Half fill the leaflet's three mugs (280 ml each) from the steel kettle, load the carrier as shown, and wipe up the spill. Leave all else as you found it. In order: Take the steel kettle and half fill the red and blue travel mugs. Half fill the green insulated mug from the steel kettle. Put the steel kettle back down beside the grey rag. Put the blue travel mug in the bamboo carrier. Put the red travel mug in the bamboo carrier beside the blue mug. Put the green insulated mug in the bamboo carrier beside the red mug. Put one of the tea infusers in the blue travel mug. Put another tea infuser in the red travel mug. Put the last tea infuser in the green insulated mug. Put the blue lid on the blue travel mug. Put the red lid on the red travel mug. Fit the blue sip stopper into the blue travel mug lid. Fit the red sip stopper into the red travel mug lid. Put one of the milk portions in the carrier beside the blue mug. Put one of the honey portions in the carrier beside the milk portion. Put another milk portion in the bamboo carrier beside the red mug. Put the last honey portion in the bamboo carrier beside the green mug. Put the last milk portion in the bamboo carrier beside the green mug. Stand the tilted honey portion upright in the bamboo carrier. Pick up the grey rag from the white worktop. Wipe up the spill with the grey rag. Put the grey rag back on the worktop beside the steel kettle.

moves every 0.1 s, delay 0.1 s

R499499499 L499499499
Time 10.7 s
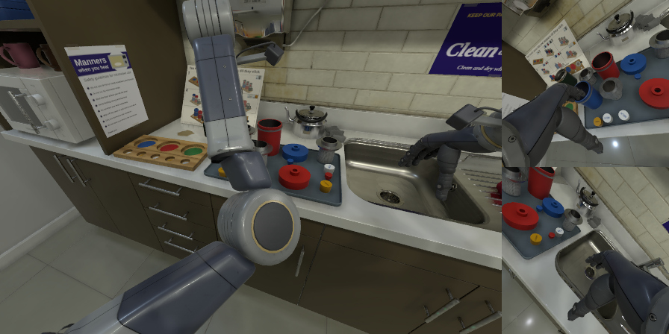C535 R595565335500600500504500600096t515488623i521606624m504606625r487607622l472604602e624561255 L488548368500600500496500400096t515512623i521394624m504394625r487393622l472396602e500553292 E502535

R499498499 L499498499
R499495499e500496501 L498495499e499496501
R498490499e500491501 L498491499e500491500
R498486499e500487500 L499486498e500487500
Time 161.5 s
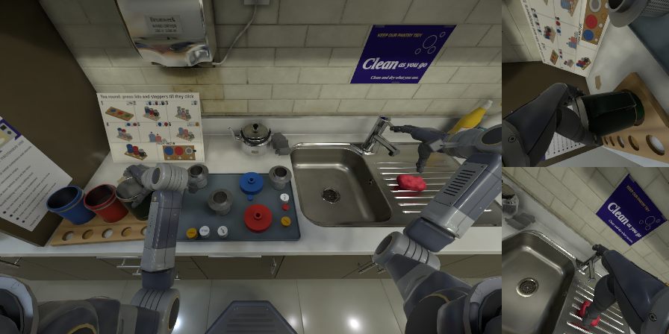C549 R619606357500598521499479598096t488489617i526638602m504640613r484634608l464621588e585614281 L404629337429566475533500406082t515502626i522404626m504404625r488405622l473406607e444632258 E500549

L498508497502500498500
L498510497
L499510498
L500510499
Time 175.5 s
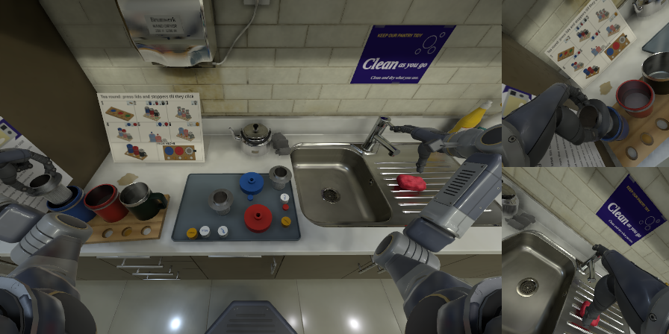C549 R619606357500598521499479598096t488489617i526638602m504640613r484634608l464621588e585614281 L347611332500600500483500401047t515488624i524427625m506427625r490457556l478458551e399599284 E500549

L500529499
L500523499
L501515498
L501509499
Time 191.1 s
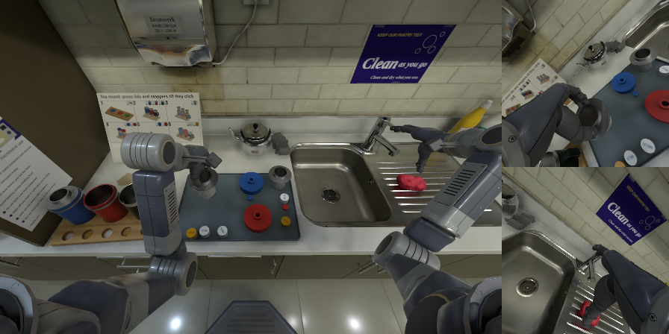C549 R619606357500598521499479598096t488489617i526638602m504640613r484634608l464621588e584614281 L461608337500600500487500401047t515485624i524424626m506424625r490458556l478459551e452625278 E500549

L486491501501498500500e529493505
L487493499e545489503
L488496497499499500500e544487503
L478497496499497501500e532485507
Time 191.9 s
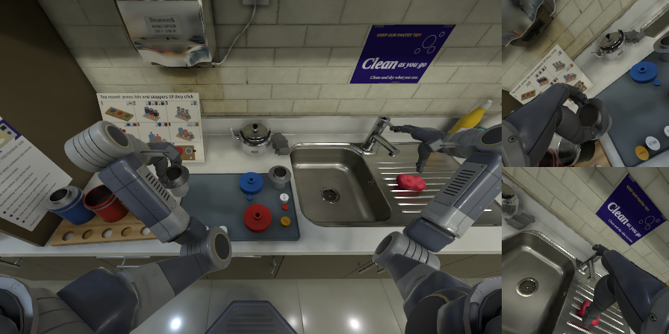C549 R619606357500598521499479598096t488489617i526638602m504640613r484634608l464621588e584614281 L438605337501600500495500400047t515485624i524424626m506424625r490457556l478458550e472614285 E500549

L444499497500494501500e484483527
L444499496500494500500e477484525
L444499496500494500500e470487522
L444499497500494501500e466489518
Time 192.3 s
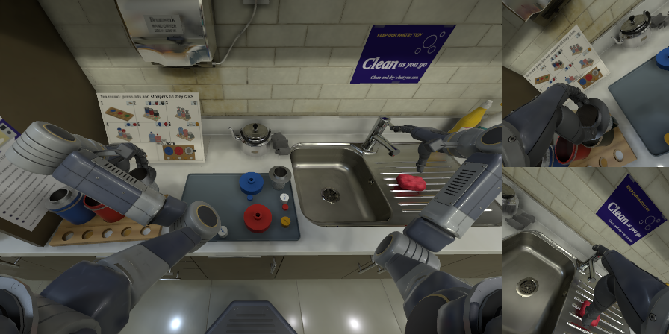C549 R619606357500598521499479598096t488489617i526638602m504640613r484634608l464621588e584614281 L411605335501600500505500400047t515485624i524424626m506424625r490457556l478458550e461605299 E500549

L444499497500494501500e465489516
L444499497500494501500e464488513
L444500496500494500500e464488511
L450501496501494500500
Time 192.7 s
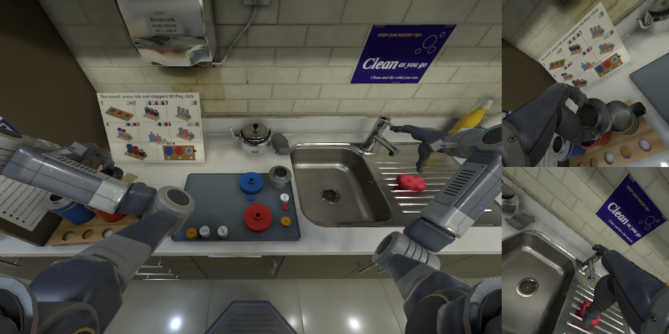C549 R619606357500598521499479598096t488489617i526638602m504640613r484634608l464621588e585614281 L387605334501600499514499401047t515485624i524424626m506424625r490457556l478458550e445600305 E500549

L460502497501495501500
L474501498
L489500498
hold
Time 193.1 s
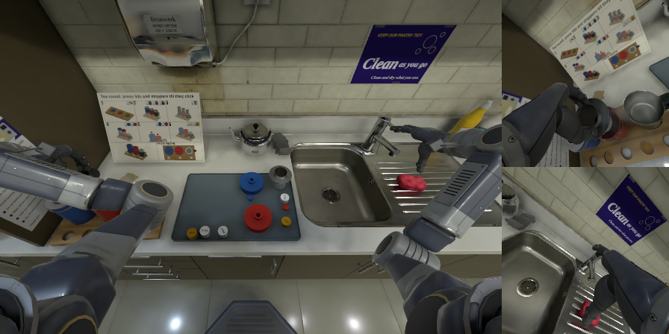C549 R619606357500598521499479598096t488489617i526638602m504640613r484634608l464621588e585614281 L375606334500600500518500402047t515485624i524424626m506424625r490457556l478458550e437597306 E500549

hold
hold
hold
hold
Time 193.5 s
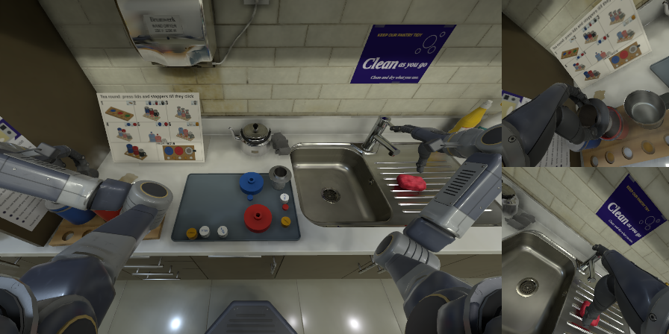C549 R619606357500598521499479598096t488489617i526638602m504640613r484634608l464621588e584614281 L375606334500600500518500402047t515485624i524424626m506424625r490457556l478458550e437598306 E500549

hold
hold
L501499499
hold
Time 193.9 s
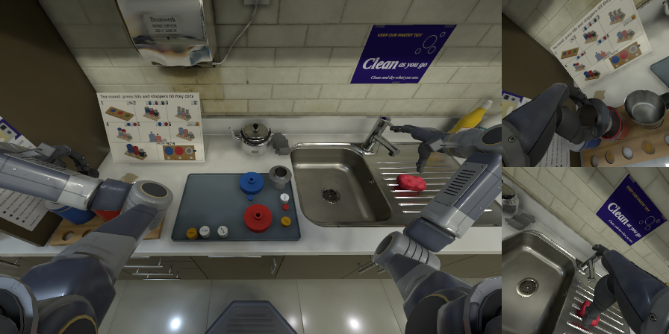C549 R619606357500598521499479598096t488489617i526638602m504640613r484634608l464621588e585614281 L375606334500600500518500402047t515485624i524424626m506424625r490457556l478458550e437598306 E500549

hold
hold
L500500499
L501502500
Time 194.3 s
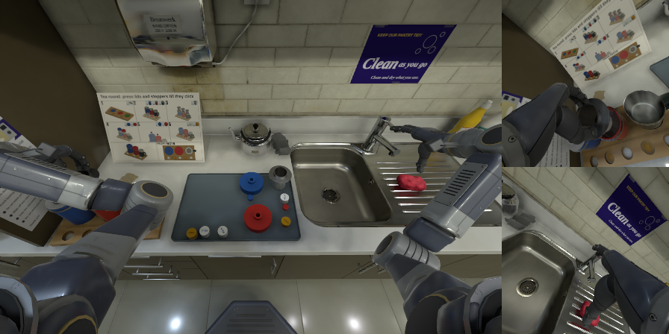C549 R619606357500598521499479598096t488489617i526638602m504640613r484634608l464621588e585614281 L375606334500600500518500402047t515485624i524424626m506424625r490457556l478458550e438598306 E500549

L501512500
L500524499
L499530499
L500530499
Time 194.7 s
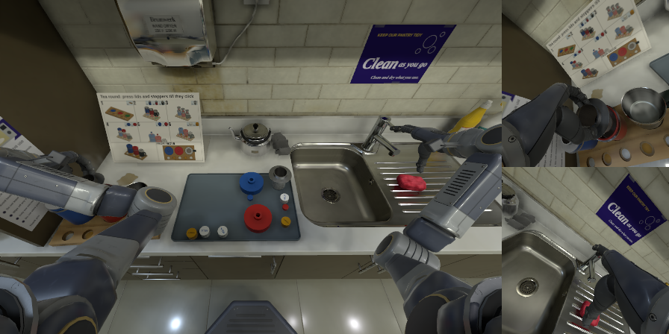C549 R619606357500598521499479598096t488489617i526638602m504640613r484634608l464621588e585614281 L375613334500600500518500402047t515485624i524424626m506424625r490457556l478458550e439601304 E500549

L500524499e509510493
L500516499
L500509499
L500505499
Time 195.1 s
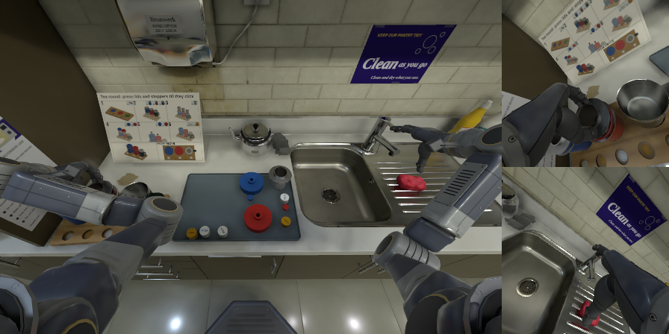C549 R619606357500598521499479598096t488489617i526638602m504640613r484634608l464621588e585614281 L375622334500600500518500402047t515485624i524424626m506424625r490457556l478458550e443606300 E500549

L500504499
L500505498
L500505498
L500505499
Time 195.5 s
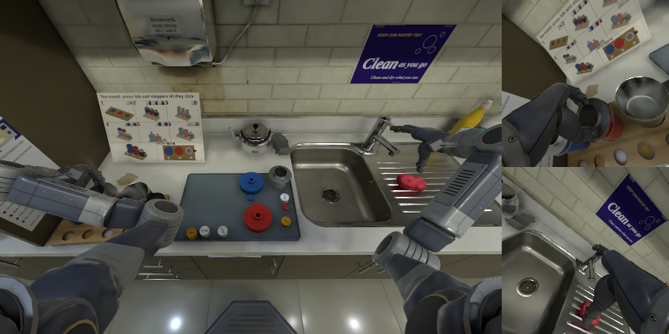C549 R619606357500598521499479598096t488489617i526638602m504640613r484634608l464621588e585614281 L375625334500600500518500402047t515485624i524424625m506424625r490457556l478458550e443607299 E500549

hold
L500504499
hold
hold
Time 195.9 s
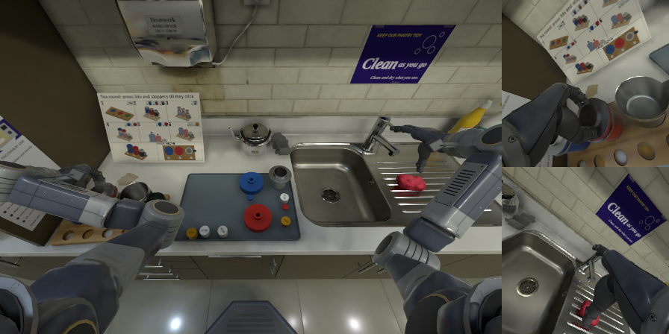C549 R619606357500598521499479598096t488489617i526638602m504640613r484634608l464621588e584614281 L375625334500600501518501402047t515485624i524424625m506424626r490457556l478458550e443608299 E500549

L500500499
L499498499
L499497499
L499498499t503482497i499510498
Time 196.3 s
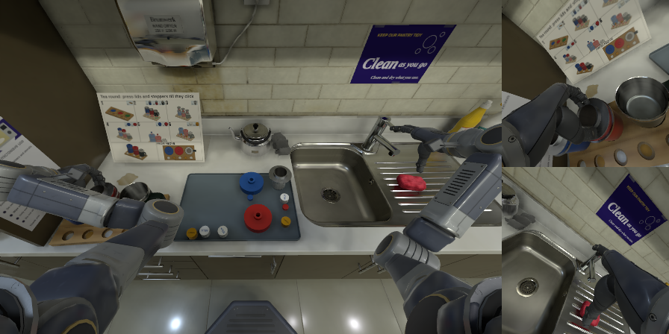C549 R619606357500598521499479598096t488489617i526638602m504640613r484634608l464621588e585614281 L375624334500600500518500402047t515486624i524424625m506424625r490457556l478458550e443607299 E500549

L499499500
L499501500
hold
L498500498
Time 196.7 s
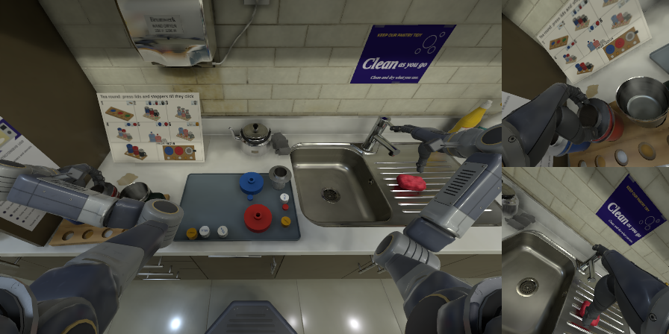C549 R619606357500598521499479598096t488489617i526638602m504640613r484634608l464621588e585614281 L375625335500600500518500402047t516486624i524424625m506425625r490457556l478458550e443607299 E500549

L499500497
L500500496
L502500497t500482498
L503500499
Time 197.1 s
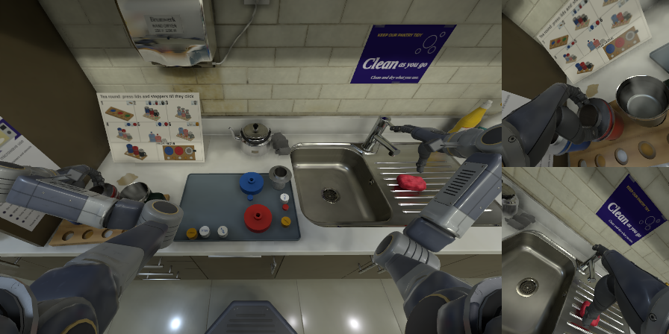C549 R619606357500598521499479598096t488489617i526638602m504640613r484634608l464621588e585614281 L375625334500600500518500402047t516486624i524424625m506424625r490457556l478458550e443608299 E500549

L502500501
L500500501
L499500501
L498500500
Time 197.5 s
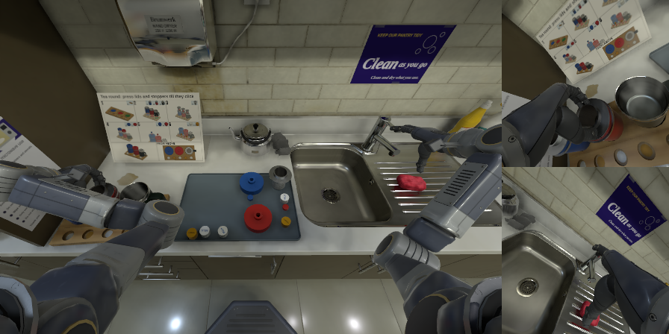C549 R619606357500598521499479598096t488489617i526638602m504640613r484634608l464621588e585614281 L375625335500600500518500402047t515486625i524424625m506425625r490457556l478458550e443608299 E500549

L498500498
L498500496
L500500496
L502500497
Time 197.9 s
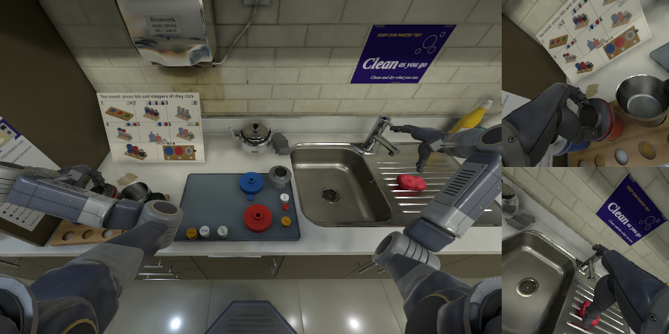C549 R619606357500598521499479598096t488489617i526638602m504640613r484634608l464621588e585614281 L375625334500600500518500402047t515486625i524424625m506425625r490457556l478458550e443608299 E500549

L502500499
L500501500
hold
L500501499
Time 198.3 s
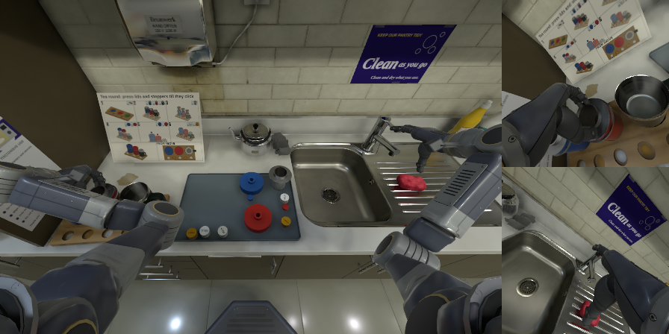C549 R619606357500598521499479598096t488489617i526638602m504640613r484634608l464621588e585614281 L375626334500600500518500402047t515486625i524424625m506425625r490457556l478458550e443608299 E500549

hold
hold
hold
Lt501490499i499505500m500504499
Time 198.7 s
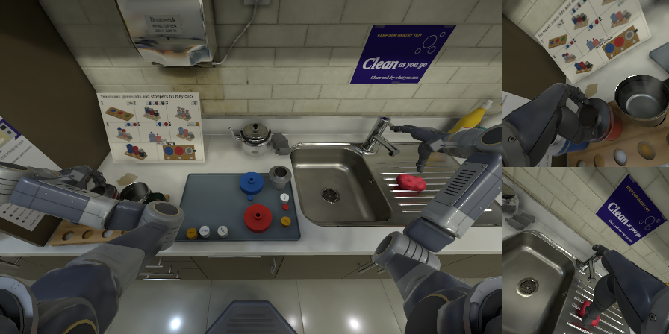C549 R619606357500598521499479598096t488489617i526638602m504640613r484634608l464621588e585614281 L375626334500600500518500402047t515486625i524424625m506425625r490457556l478458550e443608298 E500549

Lt499500500i500501500m500501500
Lt500502500i500499500m500499500
Lt500503500i500497500m500497500
Lt500503500i500496500m500496500
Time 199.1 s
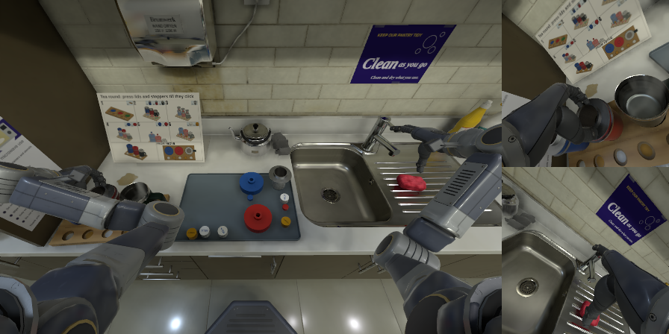C549 R619606357500598521499479598096t488489617i526638602m504640613r484634608l464621588e585614281 L375626334500600500518500402051t515489625i524423625m506423625r490457556l478458550e443608298 E500549

Lt500507500i500492500m500491500r500501502l500501501
Li500491500m500490500r500503503l500501503
Lr500502506l501502506
Lt500501500i500496500r500501504l501501504
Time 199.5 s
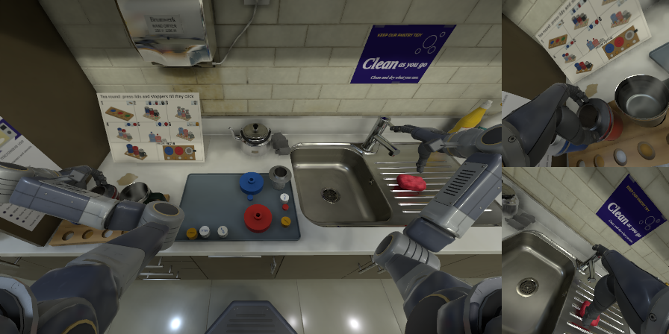C549 R619606357500598521499479598096t488489617i526638602m504640613r484634608l464621588e585614281 L375626334500600500518500402066t515495625i524414625m506414625r490459558l478459552e443608298 E500549

Lr500500503
Lm501500500r500500502l500500502
Lr500500502
Lr500500502
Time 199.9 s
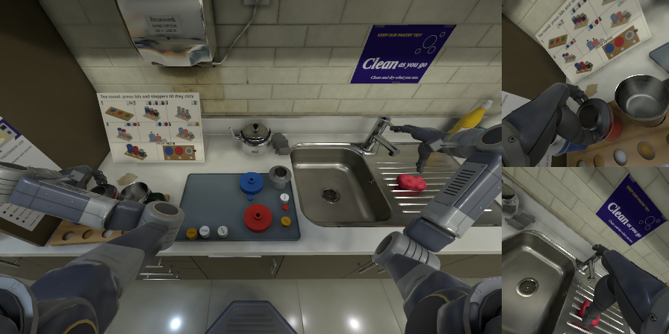C549 R619606357500598521499479598096t488489617i526638602m504640613r484634608l464621588e585614281 L375626334500600500518500402068t515495625i524412625m506412625r490459563l478460557e443608298 E500549

Lr500500502l500500502
L500494499r500500502
L502485500r500500502
L514482502500501500500l501500501
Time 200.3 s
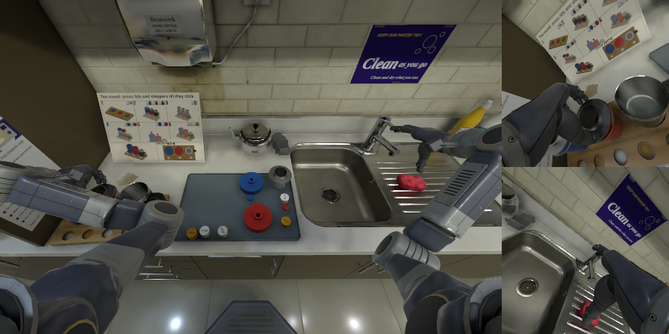C549 R619606357500598521499479598096t488489617i526638602m504640613r484634608l464621588e585614281 L376623334500600500518500402068t515495625i524412625m507412625r490460565l478460559e443607299 E500549

L532485506500502500500e522499501
L546491508500503500500r500500501e533504496
L553496509500503499500e537508489
L554499510500504499500e536510484
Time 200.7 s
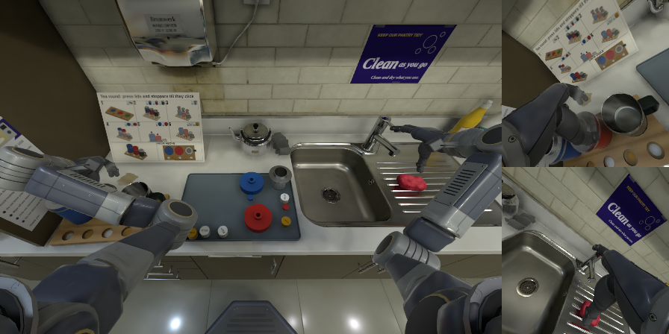C549 R619606357500598521499479598096t488489617i526638602m504640613r484634608l464621588e585614281 L390619337500600500515500401068t515495625i524412625m507412625r490460566l479461559e451608299 E500549

L554500510500504500500e535509481
L553500510500504500500
L553500510500504499500
L553500511500503499500
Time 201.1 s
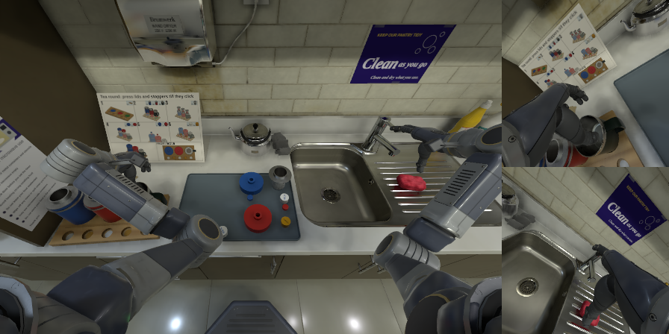C549 R619606357500598521499479598096t488489617i526638602m504640613r484634608l464621588e584614281 L414619342499600500509500400068t515495625i524412625m507412625r490460566l479461559e467612291 E500549

L554499511500503500500
L554499510500504500500e524502480
L554499510500504499500
L554500510500504499500
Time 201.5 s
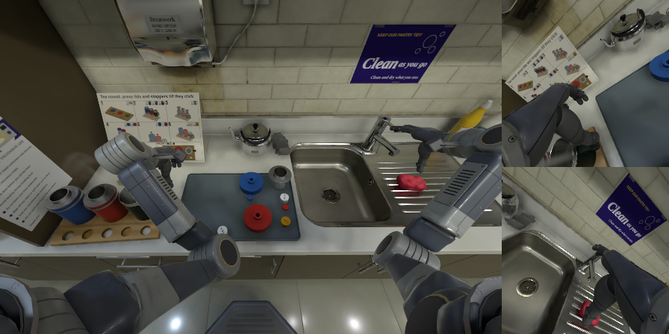C549 R619606357500598521499479598096t488489617i526638602m504640613r484634608l464621588e584614281 L438619348500600500504500400068t515495625i524412625m507412625r490460566l479461559e477615281 E500549

L553500510500504500500
L552500510500504500500
L553499510500504499500e516494489
L553499511500503499500e517492491
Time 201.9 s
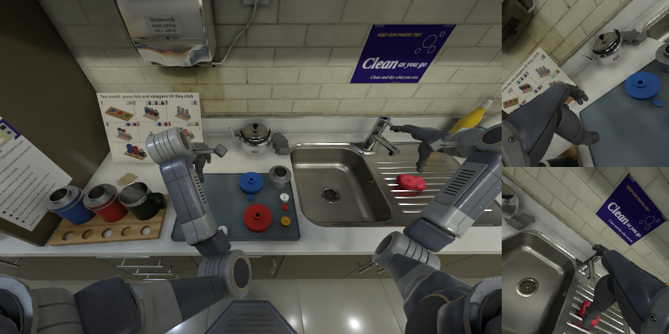C549 R619606357500598521499479598096t488489617i526638602m504640613r484634608l464621588e584614281 L462619353500600500498500400068t515495625i524412625m507412625r490460566l479461559e484615273 E500549

L554499511501503500500e515493493
L553500510501504500500e513493495
L553499510500504499500e513490497
L553499510500504499500e512488500
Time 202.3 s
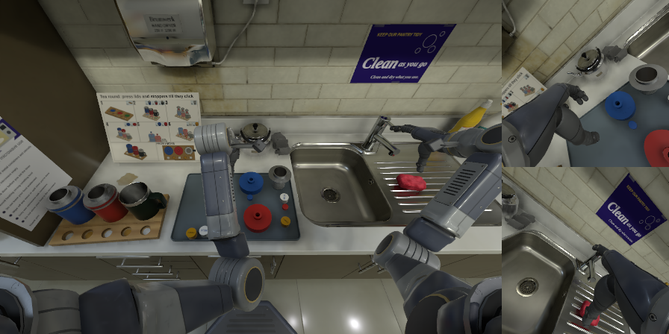C549 R619606357500598521499479598096t488489617i526638602m504640613r484634608l464621588e584614281 L486619358500600500493500400068t515495625i524412625m507412625r490460566l479461559e491612270 E500549

L553499510501504500500e512487501
L553499510501504500500
L553499510500503499500
L549504509500503499500
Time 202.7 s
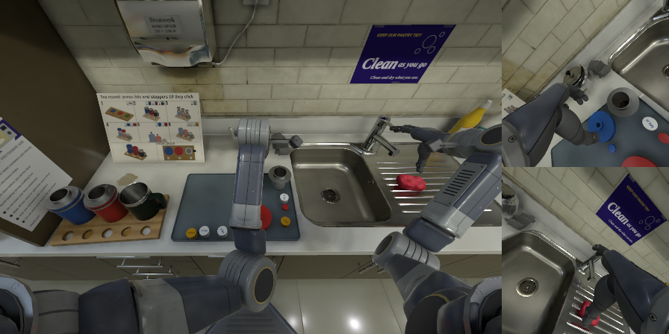C549 R619606357500598521499479598096t488489617i526638602m504640613r484634608l464621588e584614281 L510619363500600500487500401068t515495625i524412625m507412625r490460566l479461559e496607270 E500549

L542513508501503499500
L528522505501502500500
L511526501
L500521499
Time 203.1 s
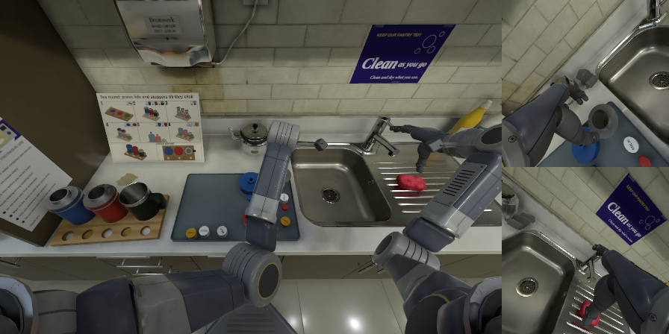C549 R619606357500598521499479598096t488489617i526638602m504640613r484634608l464621588e584614281 L526627366499600500484500401068t515495625i524412625m507412625r490460566l479461559e497604271 E500549

L498510499
hold
hold
hold
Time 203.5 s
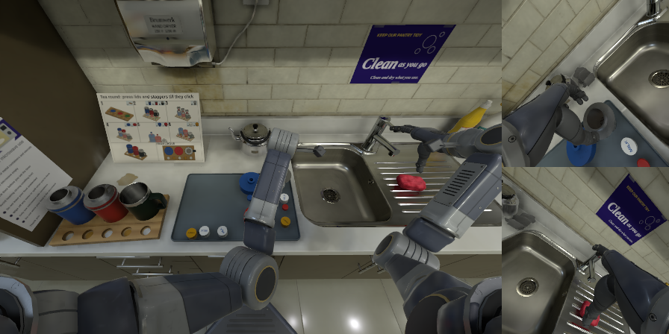C549 R619606357500598521499479598096t488489617i526638602m504640613r484634608l464621588e584614281 L526630366500600500484500401068t515495625i524412625m507412625r490460566l479461559e497605271 E500549

hold
L498499498
L497499498
hold
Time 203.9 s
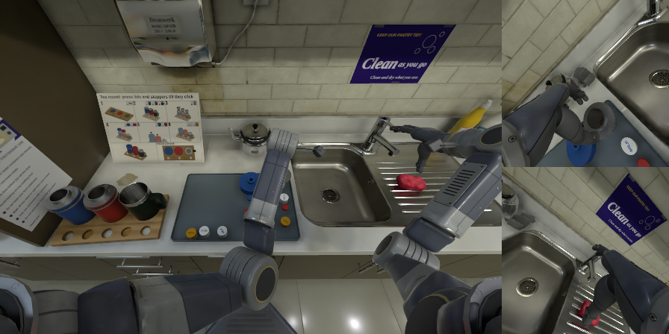C549 R619606357500598521499479598096t488489617i526638602m504640613r484634608l464621588e584614281 L526630366500600500484500401068t515495625i524412625m507412625r490460566l479461559e497605271 E500549

hold
hold
L499509499
L499518499e498504497
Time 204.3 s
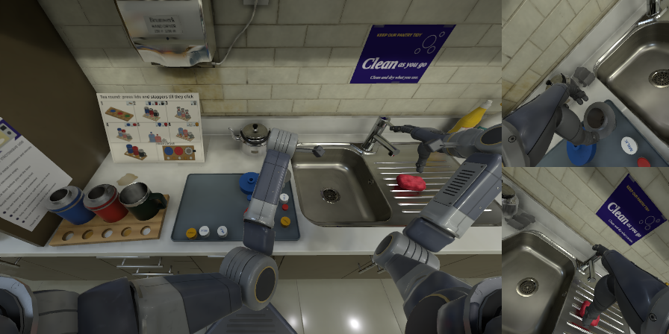C549 R619606357500598521499479598096t488489617i526638602m504640613r484634608l464621588e584614281 L526632366500600500484500401068t515495625i524412625m507412625r490460566l479461559e496606271 E500549

L498520499e498505497
L499516499
L499509499
L499503499
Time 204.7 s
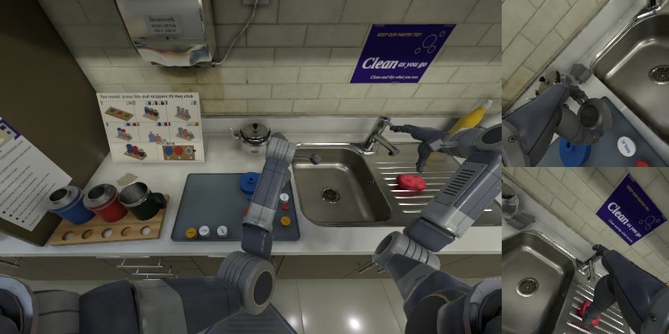C549 R619606357500598521499479598096t488489617i526638602m504640613r484634608l464621588e584614281 L525639366500600500484500401068t515495625i524412625m507412625r490460566l479461559e495608269 E500549

hold
hold
Lt500498500i500504500m500504500
Lt500497500i500505500m500505500
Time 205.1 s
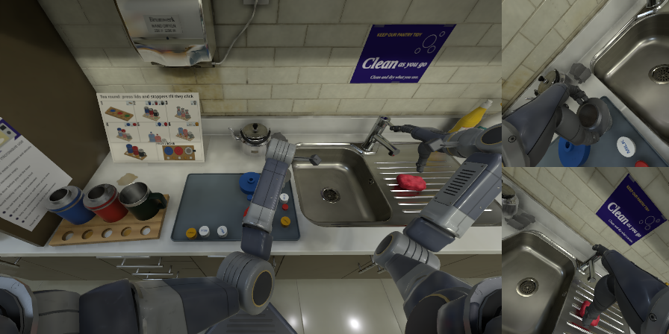C549 R619606357500598521499479598096t488489617i526638602m504640613r484634608l464621588e584614281 L525639366500600500484500401067t515495625i524412625m507412625r490460566l479461559e495608269 E500549

Lm500505500
Lt500497500i500505500m500505500
Lt500497500i500505500m500505500
Lt500497500i500505500m500505500
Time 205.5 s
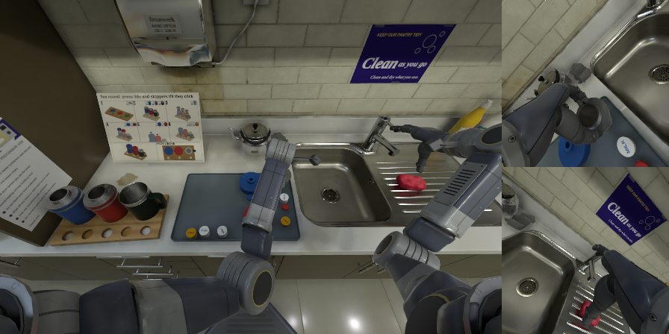C549 R619606357500598521499479598096t488489617i526638602m504640613r484634608l464621588e584614281 L525639366500600500484500401057t515491625i524419625m507419625r490460566l479461559e495608269 E500549

Lt500497500i500505500m500505500
Lt500497500i500505500m500505500
Lt500496500i500505500m500505500
Lt500501500i500501500m500505500
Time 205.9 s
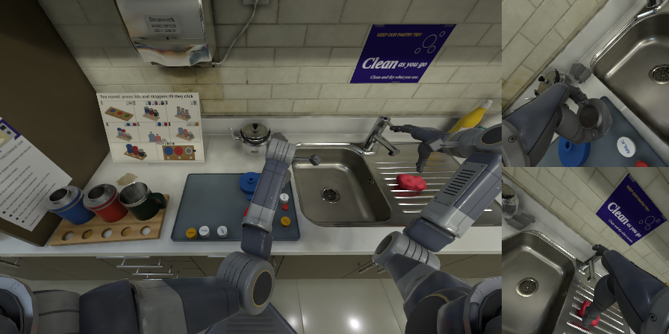C549 R619606357500598521499479598096t488489617i526638602m504640613r484634608l464621588e584614281 L525639366500600500484500401050t515489625i524424626m507424625r490460566l479461559e495608269 E500549

Lt500497500i500502500m500501500
Lt501489499i499505499m500503499r500500498l500500499
Lt501481498i499508499m499506498r500500497l500500497
Lt501481497i499508498m499507497
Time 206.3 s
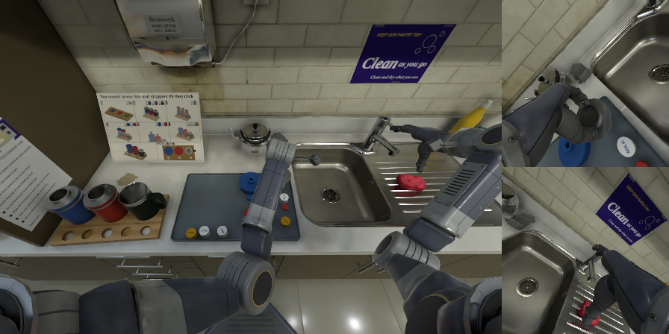C549 R619606357500598521499479598096t488489617i526638602m504640613r484634608l464621588e584614281 L525639366500600500484500401048t515488625i524425625m506425625r490460565l479460558e495608269 E500549

Lt501481497i499511498m500510497r500500497
Lr500500497l501499498
Ll501499498
Lr500500497l501499498
